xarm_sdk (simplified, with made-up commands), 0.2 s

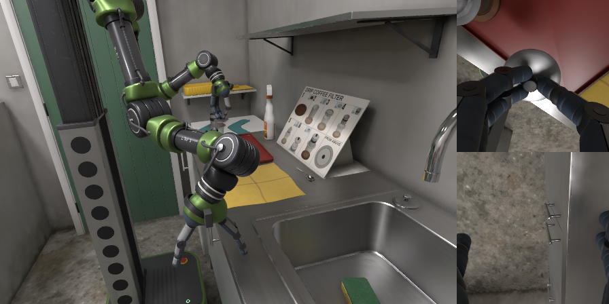R 234 -617 34, 0 0 -100, 100 0 0, 126, tips 0 -75 146, 12 74 147, -12 74 147. L 414 35 183, -3 4 -100, 55 -84 -5, 5, tips 0 12 145, 12 -9 146, -12 -11 147. Base. Camera 189 -1086 453, 20 91 -36, 97 -24 -6
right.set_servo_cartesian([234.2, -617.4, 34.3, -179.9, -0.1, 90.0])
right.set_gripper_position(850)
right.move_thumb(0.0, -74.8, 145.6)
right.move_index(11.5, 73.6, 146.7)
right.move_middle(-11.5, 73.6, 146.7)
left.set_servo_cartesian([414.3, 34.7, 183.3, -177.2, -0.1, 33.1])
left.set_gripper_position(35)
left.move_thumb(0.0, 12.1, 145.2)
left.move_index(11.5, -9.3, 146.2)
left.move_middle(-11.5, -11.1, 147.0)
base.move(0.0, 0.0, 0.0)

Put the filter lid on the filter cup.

right.set_servo_cartesian([234.1, -617.4, 34.4, -179.9, 0.0, 90.0])
left.set_servo_cartesian([416.1, 104.7, 195.8, -176.8, -0.1, 33.0])
left.set_gripper_position(0)
left.move_thumb(0.0, 7.1, 142.9)
left.move_index(11.5, -5.9, 144.6)
left.move_middle(-11.5, -5.5, 144.9)
